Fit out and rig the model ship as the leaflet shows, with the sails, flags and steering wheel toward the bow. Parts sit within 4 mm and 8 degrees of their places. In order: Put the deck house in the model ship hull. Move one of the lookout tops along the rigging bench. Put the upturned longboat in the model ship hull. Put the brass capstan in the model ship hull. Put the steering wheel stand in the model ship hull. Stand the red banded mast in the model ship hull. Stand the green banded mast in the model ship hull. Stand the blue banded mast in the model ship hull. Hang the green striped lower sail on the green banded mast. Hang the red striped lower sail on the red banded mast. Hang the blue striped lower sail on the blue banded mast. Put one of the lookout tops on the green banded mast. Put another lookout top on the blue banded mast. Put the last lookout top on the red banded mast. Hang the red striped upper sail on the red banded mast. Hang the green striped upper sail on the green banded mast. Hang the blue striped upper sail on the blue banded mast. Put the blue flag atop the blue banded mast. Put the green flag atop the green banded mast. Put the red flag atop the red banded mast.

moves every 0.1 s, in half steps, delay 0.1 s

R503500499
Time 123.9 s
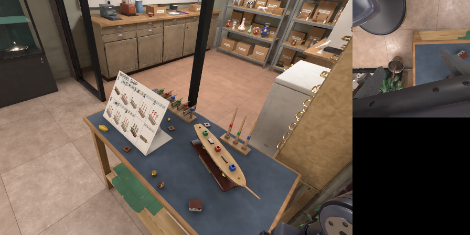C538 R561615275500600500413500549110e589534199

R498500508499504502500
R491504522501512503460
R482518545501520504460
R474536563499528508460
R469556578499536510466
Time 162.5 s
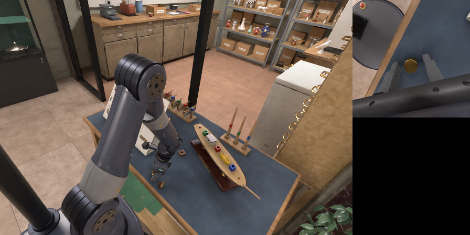C538 R487684377472596499498500600046e482552351

R498498499502500501460
R499498497500500500460
R501500498500500500464
R501500498
hold
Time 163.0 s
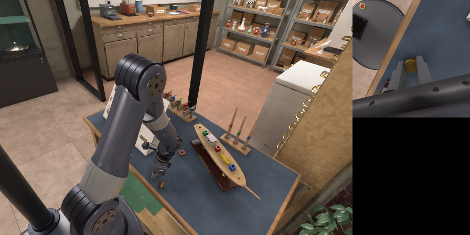C538 R487684377472596500499500600022e482551351

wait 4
R500502500
hold
hold
R503482499
R509460499501504498500
R535442494497518495500
R564432489495534494500
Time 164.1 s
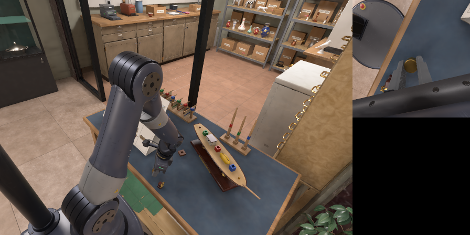C538 R488679377473596500501500600022e480549348

R593436485496550492500
R608446484496558492500
R619454483496564492500
R621460482498566493500
R624466481500566494500
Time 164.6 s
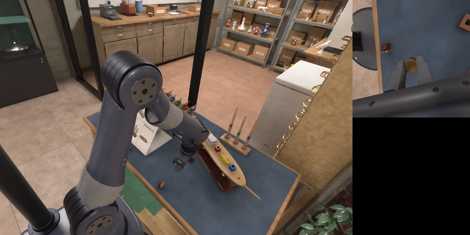C538 R516663373482598509551502586022e481545335

R623472482501566496500
R625474483501568496500
R623478482503568497500
R623482482506568500500
R623486482508566501500
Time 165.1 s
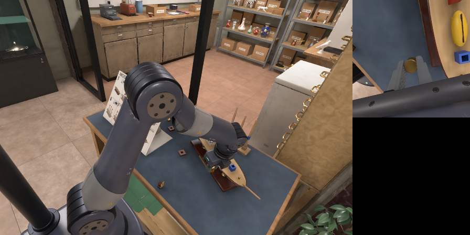C538 R549656369493598519592499539022e491548331

R614492484508562501500
R597498485508554501500
R571506489506540502500
R542512494504524501500
R520508498
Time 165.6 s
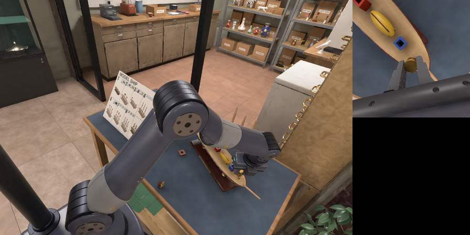C538 R575655365502596527600500491022e505556329

hold
hold
R497500501500500500500
hold
R498500499
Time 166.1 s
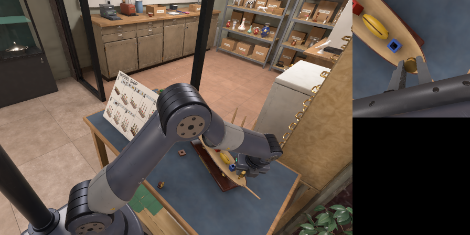C538 R577656365503596527599500489022e507557329

R496506499
R496514499503500499500
R496516501
R498514499
R498512499
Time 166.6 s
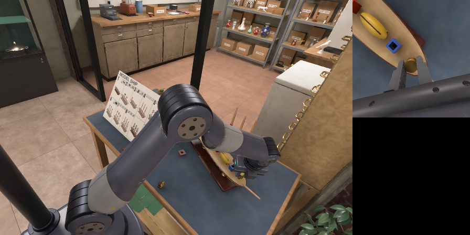C538 R576659365503596528599500489022e507558329

R498510499
R498510499
R498512499
R498512499
R500512500
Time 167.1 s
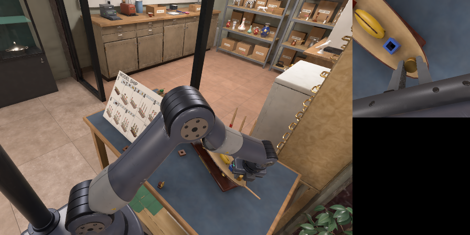C538 R576663365503596528599500489022e509559329

hold
hold
R498512499500500500518
hold
hold
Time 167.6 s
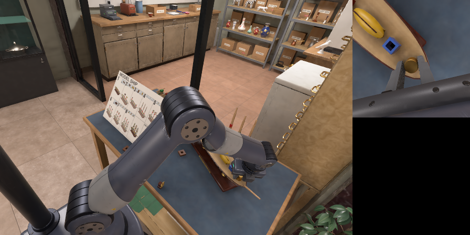C538 R576664365503596529599500489031e509559329

hold
R502500501
R500482500
R500462500
R494446498498496499500
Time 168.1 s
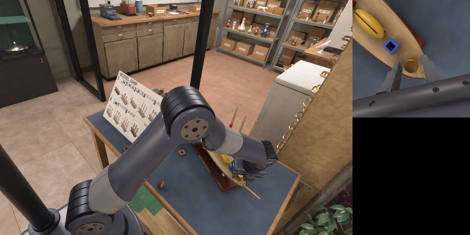C538 R576662365503596529599500489040e509559329

R488446498497488497503
R469464499495472494500
R450484499492456491500
R435496498489442488500
R429502498490434486500
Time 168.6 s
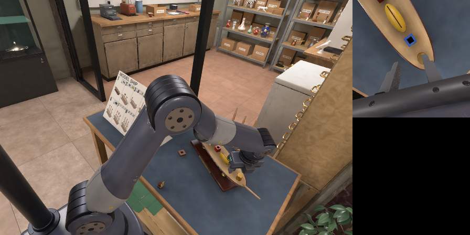C538 R568652365502597524599494515043e501553328

R427506498489432488500
R427508498488430490500
R425510497490430493500
R425510497490430493500
R425512497490430493500
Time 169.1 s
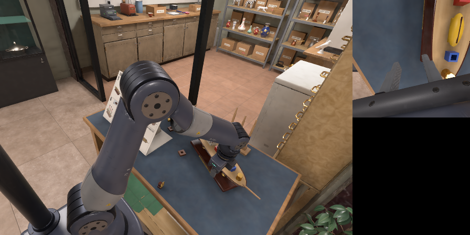C538 R548655365500599515569490572043e489547329

R427512500491430495500
R427514498492430498500
R427516498492428499500
R425516497492428499500
R425516497491430501500
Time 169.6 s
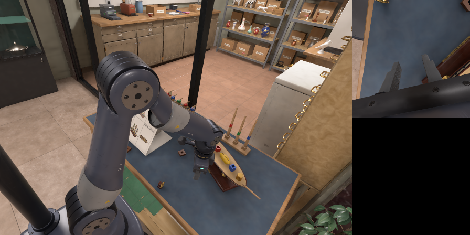C538 R528659364497600505507495600043e480543329

R427518498492430504500
R427520500492430504500
R427522500494430505500
R427522498494430506500
R434524498495436509500
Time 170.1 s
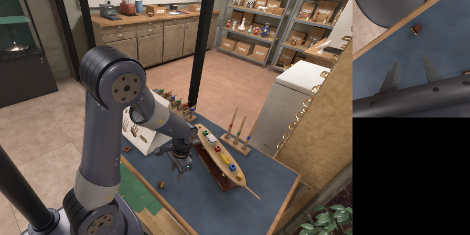C538 R508665364495600495444501583043e473542331

R442526498495446509500
R457526497496460507500
R473522498499474504500
R487512500501488503500
hold
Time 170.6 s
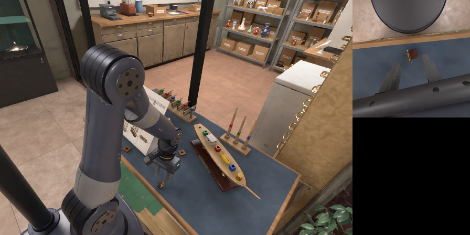C538 R496671363493599488416500554043e472542336

R501500498500500500500
hold
R501502498
R499516497
R495530496
R495542496
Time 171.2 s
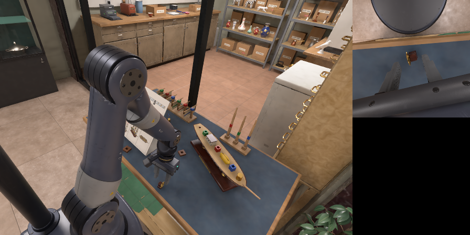C538 R496674363493599488416500554043e473543337

R499546497
R501538498
R501526498
R499512497
hold
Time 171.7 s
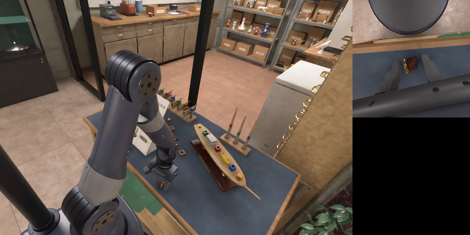C538 R495683363492599488416500554043e479548345

hold
R500498500500500500460
R500498500500500500460
R500500500500500500462
R501500498
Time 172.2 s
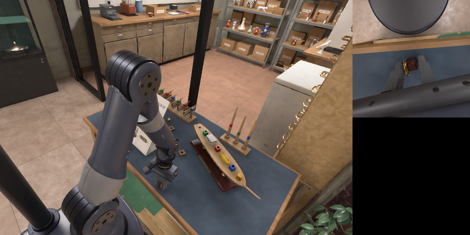C538 R495683363493599488416500554025e480548345

hold
hold
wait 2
R503482503
R507462511500502500500
R522454536500508500500
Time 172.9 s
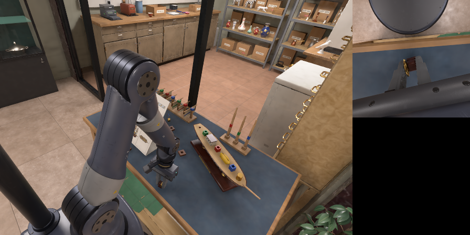C538 R496681364493599488416500554020e479547344

R540454565500514500500
R554454588500520500500
R562454602500522500500
R565458607501522498500
R566462609503524499500
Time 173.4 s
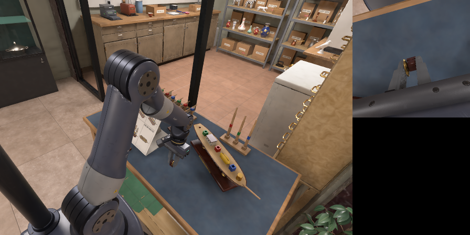C538 R509668385491599489426500567020e479548346

R568464610502524501500
R570466610500524500500
R568468610501524498500
R567468612503524499500
R565472607503524499500
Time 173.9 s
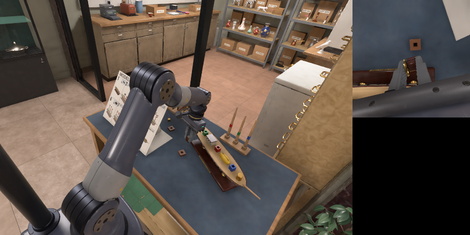C538 R527659415489599491443501582020e488559360

R561478599502522501500
R551486583502518501500
R543492568501514498500
R530500545501510498500
R517508526503506499500
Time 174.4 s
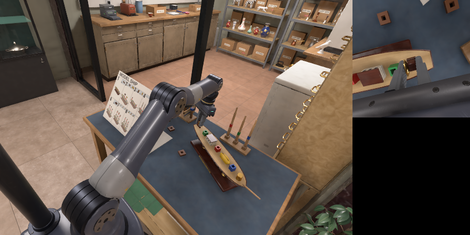C538 R541654439487599493458501591020e499581375

R507506511
hold
R501498498500500500500
hold
hold
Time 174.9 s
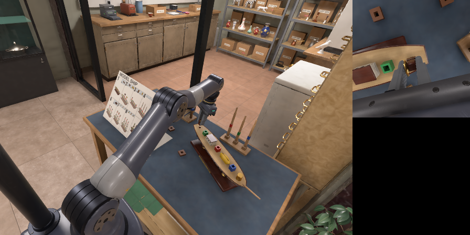C538 R543656441487599494460500592020e500587378

hold
hold
hold
R501496498
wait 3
R499506496504500501500
R499514496507500504500
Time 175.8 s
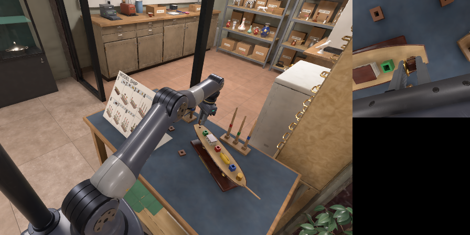C538 R543656441487599495460500592020e501587378

R501516496
R501514498
R499512497
R499512497
R501512498
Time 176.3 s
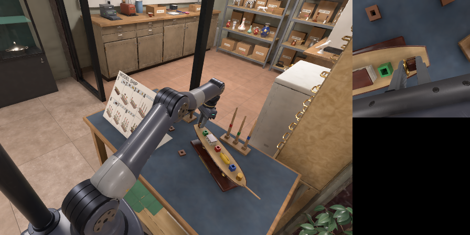C538 R543660441486599497460497592020e501587377

R501514498
R499508497
hold
hold
R499506497500498500516
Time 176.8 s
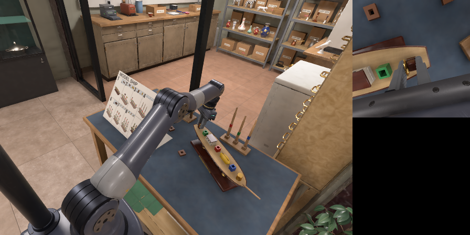C538 R543661441486599498460496592020e502587377

hold
R499502497500500500500
hold
R499486497
R501468498
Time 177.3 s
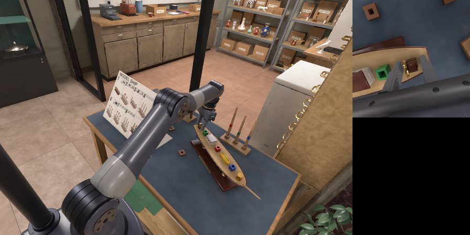C538 R543662441486599497459497591036e502587377

R501448498
R503436499
R517428499506496494496
R542432501513490485500
R569432501521486475500
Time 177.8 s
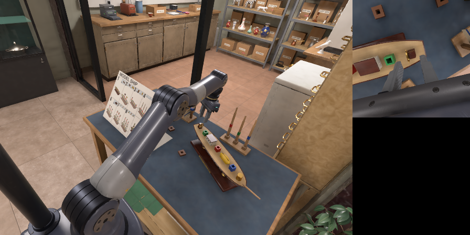C538 R546647441489599500457495590032e501584375

R591430504525482466500
R601430505527478462500
R608432505526478458500
R606438504524478457500
R597448506522480459500
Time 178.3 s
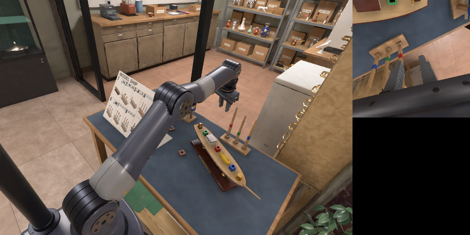C538 R571629443520595524439493579032e503577368

R578466504517486466500
R554486500512490475500
R529498501507494485500
R511502499
R503500499501500498500
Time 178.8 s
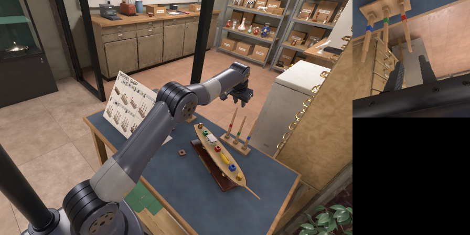C538 R587623444537585537430500571032e505574364

hold
hold
R493514502
R491530503501500498500
R493544502
R498550499
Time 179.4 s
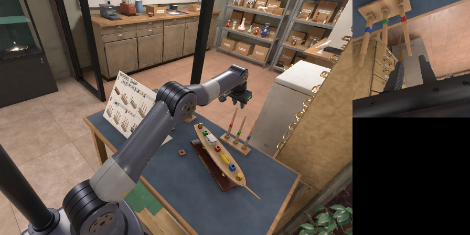C538 R586627445538585537430500571032e504574364

R501554498
R499550497
R499536497
R499524497
R499510497
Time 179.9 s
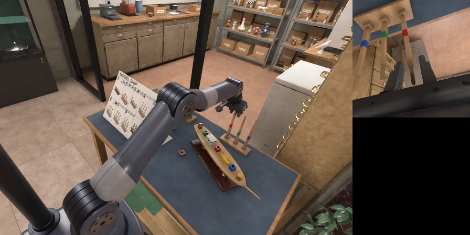C538 R586640445539584537430500571032e505576365

R499502497
hold
R501498498502498501468
hold
R499498497
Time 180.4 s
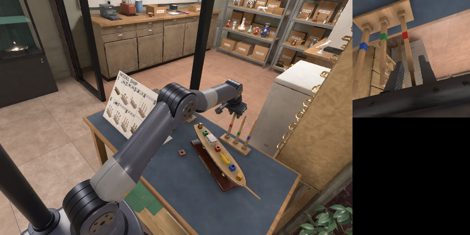C538 R586642445538584538429500571027e505576365

hold
hold
hold
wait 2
R501480498
R499460497501502498500
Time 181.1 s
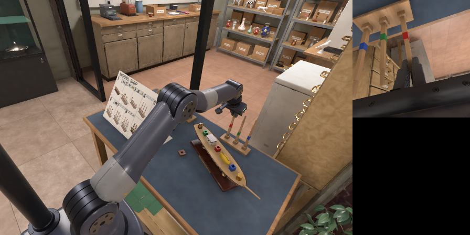C538 R586641445538584538429500571008e505576365

R494436492
R489424482500504500500
R476418457499510502500
R460424433499518502500
R451436415497522501500
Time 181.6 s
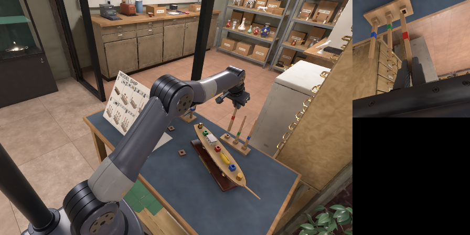C538 R582623438540584536434500575008e501568360

R446450407497522501500
R441460402499524502500
R441470402499526502500
R447484410497524501500
R455496423497520501500
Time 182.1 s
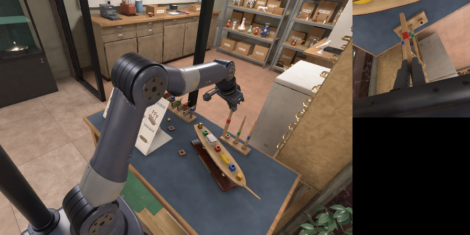C538 R567612413547585526452500588008e483548343

R468508444500514500500
R481514467500508500500
R492512485
R497504495
hold
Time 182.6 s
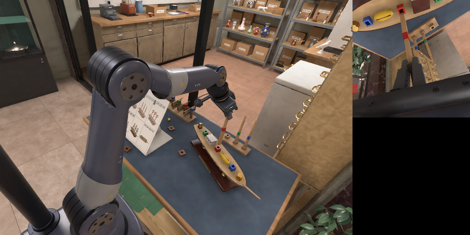C538 R561615403549585521460500592008e475543335

hold
R498508499
R497520497503500499500
R497520497
R499514497501500498500
R500514500
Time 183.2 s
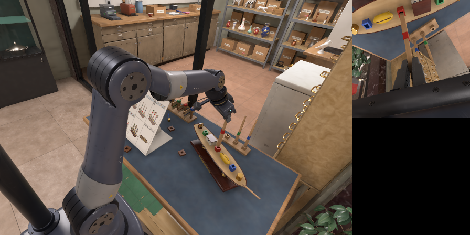C538 R561618402549584522460499592008e475543335

R500516500
R501518498
R499522497
R501522498
R501518498
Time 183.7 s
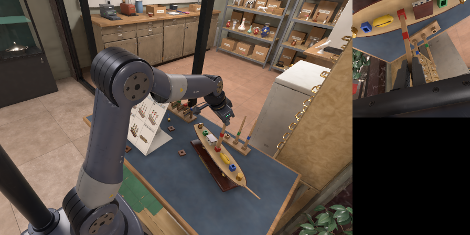C538 R561623402550584522460500592008e476544336

R500510500
hold
hold
R501504498
R501504498500500500517
hold
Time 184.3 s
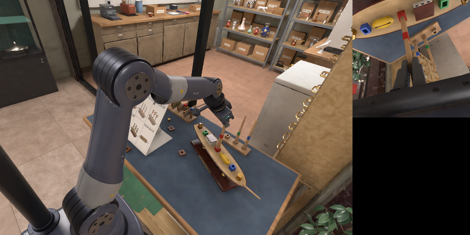C538 R561625403550584522460500592008e477544336

hold
hold
R498494499
R498478499
R501458498
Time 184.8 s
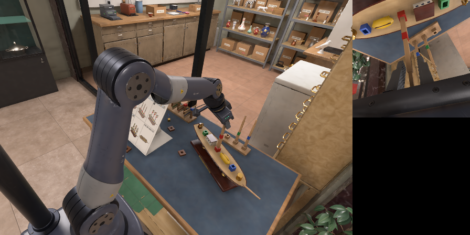C538 R561625403550584522460500592025e477544336

R501432498
R501420498
R503428503
R512448510499496502506
R533480529499490502500
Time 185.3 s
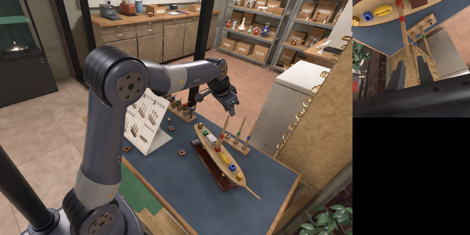C538 R562607403550584522460500591025e474542334

R556506549499484502500
R574530565499478502500
R582540572500476500500
R585550575500474500500
R581554574502474501500
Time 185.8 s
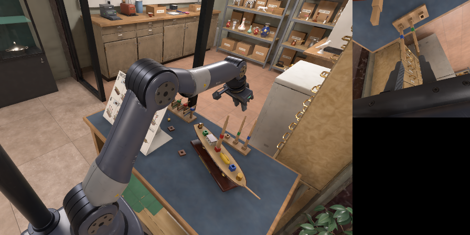C538 R579612419543585529444500583031e489552346

R574556565503478499500
R563556554503482499500
R541546536503488499500
R523534520501492498500
R508514507
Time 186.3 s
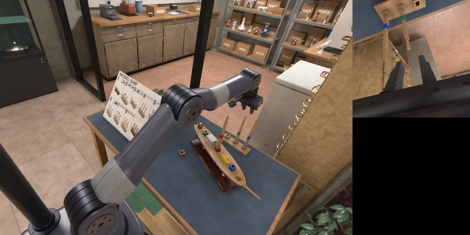C538 R596626434538585537431500572031e508573359

R502504501
hold
hold
R498516499503500499500
R496534499
R497546497503500499500
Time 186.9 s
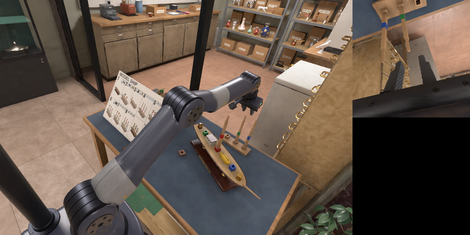C538 R596629435538585537430500571031e509575360

R499554497
R499554497
R498550499
R498536499
R499526497
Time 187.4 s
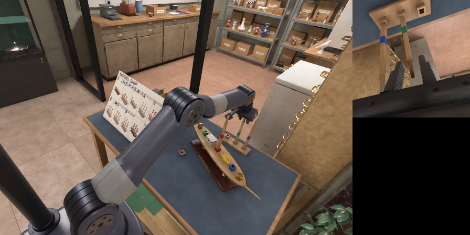C538 R596643435539584538430500571031e510577360

R499512497
hold
hold
R501498498500500500469
hold
